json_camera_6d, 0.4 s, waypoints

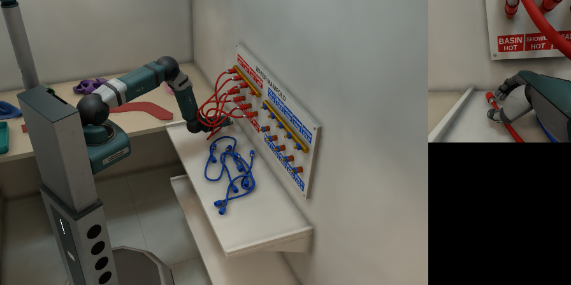R 38 -97 2214, 9 9 99, 98 -18 -7, 33, tips 15 23 125, 21 71 126, 4 71 125. Base. Camera 2046, 0 -81 -59
{"arm": {"position": [0.038, -0.097, 2.214], "rotation": [-0.176, -0.979, 0.101, 0.981, -0.183, -0.069], "gripper": 0.033, "thumb": [0.015, 0.023, 0.125], "index": [0.021, 0.071, 0.126], "middle": [0.004, 0.071, 0.125]}, "base": [0.000, 0.000, 0.000]}

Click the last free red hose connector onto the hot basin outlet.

{"arm": {"position": [0.039, -0.086, 2.222], "rotation": [-0.170, -0.981, 0.096, 0.982, -0.177, -0.072], "gripper": 0.033, "thumb": [0.014, 0.022, 0.124], "index": [0.021, 0.071, 0.126], "middle": [0.004, 0.071, 0.125]}, "base": [0.000, 0.000, 0.001]}
